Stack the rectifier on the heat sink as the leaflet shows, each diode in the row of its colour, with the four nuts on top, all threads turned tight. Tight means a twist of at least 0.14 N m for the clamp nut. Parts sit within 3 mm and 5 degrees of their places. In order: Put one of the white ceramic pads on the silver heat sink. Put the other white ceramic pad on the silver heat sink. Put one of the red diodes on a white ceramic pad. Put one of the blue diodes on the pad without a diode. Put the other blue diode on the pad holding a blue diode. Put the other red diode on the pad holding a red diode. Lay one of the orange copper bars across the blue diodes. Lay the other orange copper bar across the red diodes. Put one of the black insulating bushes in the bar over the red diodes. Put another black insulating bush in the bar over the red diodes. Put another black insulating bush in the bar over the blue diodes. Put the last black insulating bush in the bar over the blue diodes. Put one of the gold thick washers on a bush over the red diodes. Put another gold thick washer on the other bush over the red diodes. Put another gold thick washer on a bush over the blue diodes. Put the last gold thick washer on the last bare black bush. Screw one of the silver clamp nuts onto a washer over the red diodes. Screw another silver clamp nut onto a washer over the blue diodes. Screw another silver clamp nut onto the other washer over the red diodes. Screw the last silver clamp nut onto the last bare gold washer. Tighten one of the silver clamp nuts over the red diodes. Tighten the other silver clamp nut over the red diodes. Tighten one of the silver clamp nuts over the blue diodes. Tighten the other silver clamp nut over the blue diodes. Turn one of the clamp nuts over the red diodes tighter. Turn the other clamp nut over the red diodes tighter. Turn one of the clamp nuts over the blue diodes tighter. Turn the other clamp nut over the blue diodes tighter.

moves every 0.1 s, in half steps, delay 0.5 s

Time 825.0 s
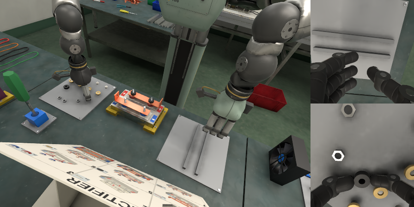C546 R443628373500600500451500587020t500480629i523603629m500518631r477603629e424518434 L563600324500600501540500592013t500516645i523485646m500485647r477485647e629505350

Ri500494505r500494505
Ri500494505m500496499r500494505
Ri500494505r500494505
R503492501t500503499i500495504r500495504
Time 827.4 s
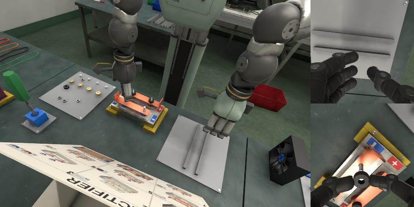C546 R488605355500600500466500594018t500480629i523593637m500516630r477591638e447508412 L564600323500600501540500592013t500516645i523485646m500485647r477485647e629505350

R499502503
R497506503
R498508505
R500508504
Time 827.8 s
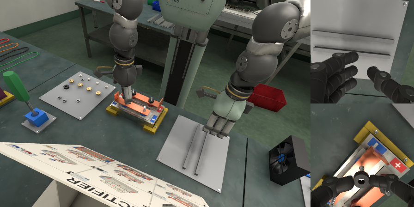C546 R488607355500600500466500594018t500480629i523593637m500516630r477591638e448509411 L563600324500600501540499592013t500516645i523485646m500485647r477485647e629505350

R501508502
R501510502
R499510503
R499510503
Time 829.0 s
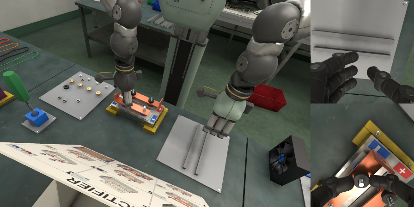C546 R488613355500600500466500594018t500480629i523593637m500516630r477591638e448512411 L563600324500600501540499592013t500516645i523485646m500485647r477485647e629505350

hold
R497500503
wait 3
Rt500501500i500501499m500498500
Rt500500501i500501500m500499500
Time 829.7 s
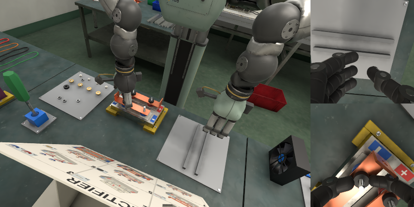C546 R488614355500600500466500594018t500480629i523593637m500516630r477591638e448513410 L563600324500600501540500592013t500516645i523485646m500485647r477485647e629505350

Rt500499500m500501500
Rt500499500i500501499
Rt500498500i500501500m500501500
Rt500498500i500498502m500502500
Rt500497500i500499501m500503500
Rt500497500m500503500
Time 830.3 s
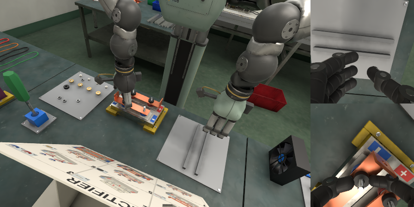C546 R488614355500600500466500594019t500480629i523593637m500516630r477591638e447513410 L563600324500600501540500592013t500516645i523485646m500485647r477485647e629505350

Rt500497500i500501499m500503500
hold
R500496504t500498500
R500488504
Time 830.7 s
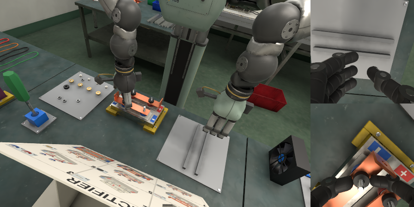C546 R488614355500600500466500594021t500479629i523594637m500518630r477591638e447513410 L563600324500600501540499592013t500516645i523485646m500485647r477485647e629505350

R499474503t500501500i500505496r500503498
R499458503i500505496r500507495
R484450509t500500501i500511492m500502501r500508494
R459454520500498500500r500507494
R432466529500496500500r500505496
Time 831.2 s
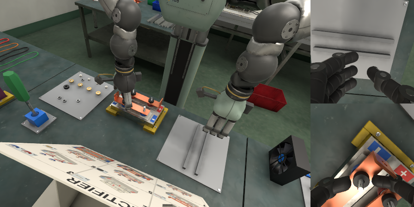C546 R488614355500600500466500594027t500476628i523591639m500520630r477591638e447513411 L563600324500600501540499592013t500516645i523485646m500485647r477485647e629505350

R417486535500492500500i500506495m500501500
R407496538500492500500r500502498
R405500538500492500500i500503497e453492553
R408500539500492500500
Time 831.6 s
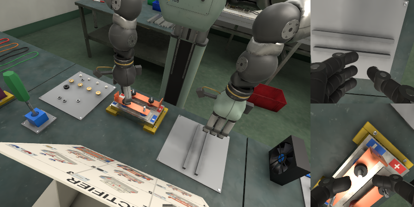C546 R486607356500600500466500594028t500476628i523593638m500521630r477597634e446509412 L564600323500600501540499592013t500516645i523485646m500485647r477485647e629505350

R408500539500494500500
R408500539500494500500i500503497r500503498
R406500540501492502500
R408502539501492502500r500504496
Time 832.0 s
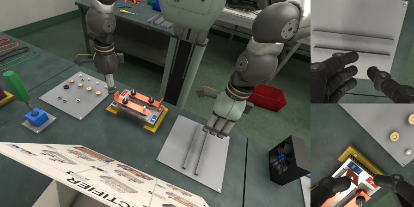C546 R469602363500600500462500592030t500475629i523601631m500523631r477602630e434505424 L563600324500600501540500592013t500516645i523485646m500485647r477485647e629505350

R407504538500492500500r500502498
R415520534500494500500e482508534
R430546530
R449564522501498502500
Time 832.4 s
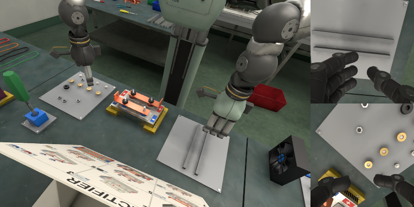C546 R448603371501600499457501590030t500475629i523600632m500523631r477599632e424505437 L563600324500600501540499592013t500516645i523485646m500485647r477485647e629505350

R466574517
R481566511
R490542507
R495520504498500501500
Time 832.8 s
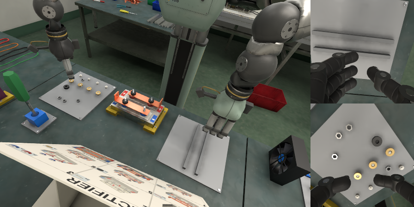C546 R428605379501600500452500587030t500475629i523600631m500523631r477602629e418506448 L563600324500600501540500592013t500516645i523485646m500485647r477485647e629505350

hold
hold
hold
hold
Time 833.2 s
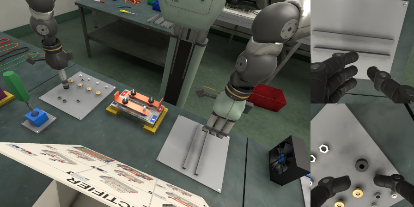C546 R419619383500600501451499587030t500475629i523600631m500523631r477603629e417513448 L563600324500600501540499592013t500516645i523485646m500485647r477485647e629505350

hold
hold
R503498501
R504498500
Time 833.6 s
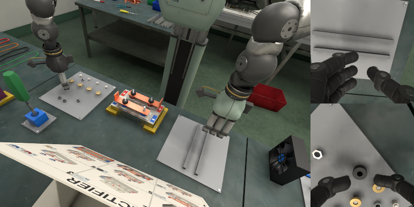C546 R418623383500600500451500587030t500475629i523600631m500523631r477603629e417515448 L563600324500600501540500592013t500516645i523485646m500485647r477485647e629505350

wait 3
R501500502
R501504502
R501506502
R501508502
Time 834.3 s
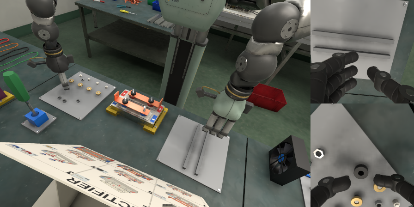C546 R419623383500600500451500587030t500475629i523600631m500523631r477603629e417515448 L563600324500600501540499592013t500516645i523485646m500485647r477485647e629505350

R501508502
R501508502
R501506502
R501506502
R501508502
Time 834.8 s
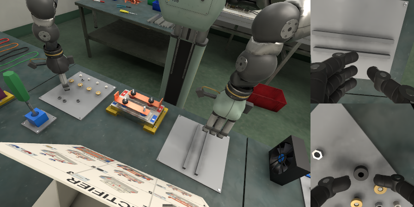C546 R419624383500600500451500587030t500475629i523600631m500523631r477603629e417515448 L563600324500600501540499592013t500516645i523485646m500485647r477485647e629505350

R501508502
R501504502
hold
Rt500502500i500502498m500498500
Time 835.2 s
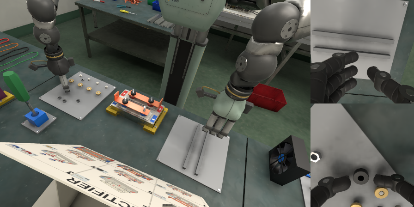C546 R419626383500600500451500587030t500475629i523600631m500523631r477603629e417516447 L563600324500600501540500592013t500516645i523485646m500485647r477485647e629505350

Rt500505500m500495500
hold
Rt500504500m500495500
Rt500503500m500496500
Rt500499500m500499500
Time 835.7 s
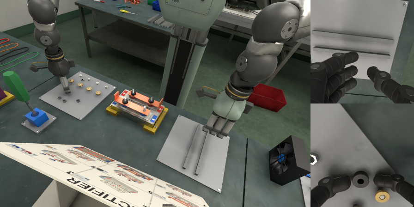C546 R419628383500600500451500587030t500475629i523600631m500523631r477603629e417517447 L563600324500600501540500592013t500516645i523485646m500485647r477485647e629505350

Rt500500499i500502498m500497499r500498501
Ri500499501m500496498r500494505
Rt500502499i500497502m500495498r500494505
Ri500497502m500497499r500495504
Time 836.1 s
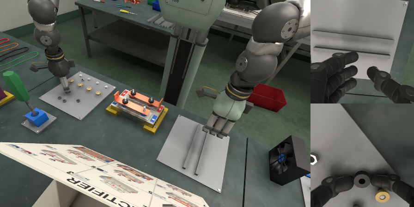C546 R419628383500600500451500587021t500479629i523600632m500518631r477603629e417517447 L563600324500600501540500592013t500516645i523485646m500485647r477485647e629505350

Rr500494504
Ri500496503r500494504
Ri500495503
R501496502
R501486502
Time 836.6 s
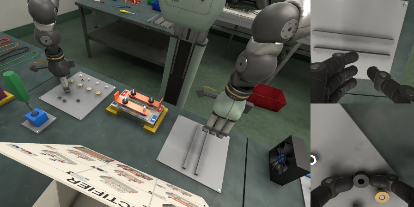C546 R419628383500600500451500587020t500479629i523598634m500516630r477598633e417517447 L563600324500600501540499592013t500516645i523485646m500485647r477485647e629505350

R503470501
R508444499
R514424496
R523408492e508452499
R537410489500502500500
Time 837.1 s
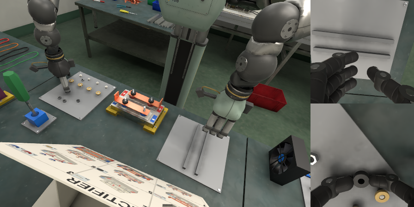C546 R419628383500600500451500587019t500479629i523592637m500516630r477592637e417517447 L563600324500600501540500592013t500516645i523485646m500485647r477485647e629505350

R560432477500508500500
R582460467502516499500
R595484464502518499500
R601496461500518500500
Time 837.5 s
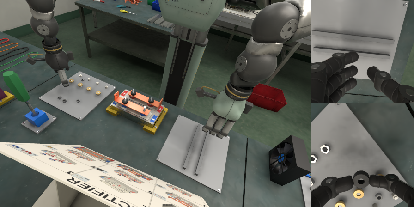C546 R420617382500600500451500587019t500479629i523591638m500516630r477591638e417512449 L563600324500600501540499592013t500516645i523485646m500485647r477485647e629505350

R597498463500516500500t500503499i500499501m500496499r500499501
R599498462499516498500m500497499e543502434
R597498463499518498500e550500433
R599498462500518500500t500502499e554500433
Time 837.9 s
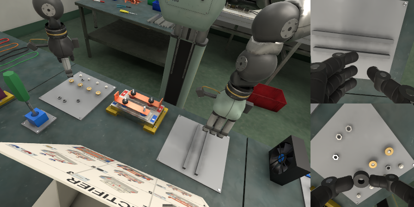C546 R430602378500600499455501589019t500479629i523591638m500516630r477591638e420504445 L563600324500600501540500592013t500516645i523485646m500485647r477485647e629505350

R599500462500516500500i500501500e563490434
R597500463499516498500e565490439
R597498463499518498500
R595498464500518500500i500501499
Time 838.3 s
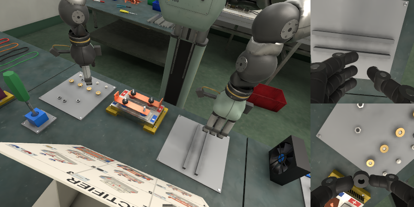C546 R454602368500600500469500595019t500480629i523590638m500516631r477591638e427505432 L563600324500600501540499592013t500516645i523485646m500485647r477485647e629505349

R599498462498518501500
R597500463498516501500e581504450
R586508467500514500500i500499500e583500456
R568516475499512498500e566506467
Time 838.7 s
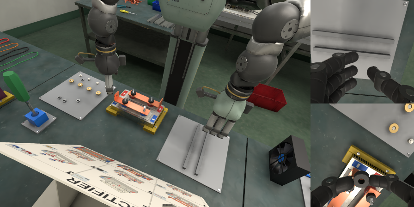C546 R476602359500600500481500598019t500480629i523591638m500516631r477590638e441503418 L563600324500600501540500592013t500516645i523485646m500485647r477485647e629505350

R538522488497508499500e537518480
R508524499
R497516503
hold
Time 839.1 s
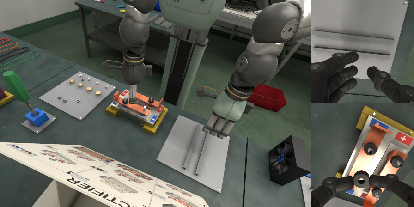C546 R495602351500600500494500600019t500480629i523592638m500516631r477590638e457504407 L563600324500600501540499592013t500516645i523485646m500485647r477485647e629505350

hold
R502498504
hold
hold
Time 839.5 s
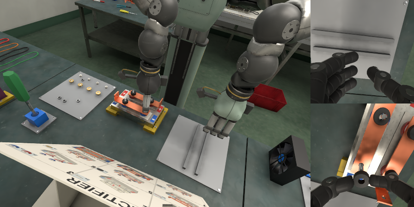C546 R507606346500600500501500600019t500480629i523590638m500516631r477590638e466507402 L564600323500600501540500592013t500516645i523485646m500485647r477485647e629505349

R495498504
hold
hold
R500500504
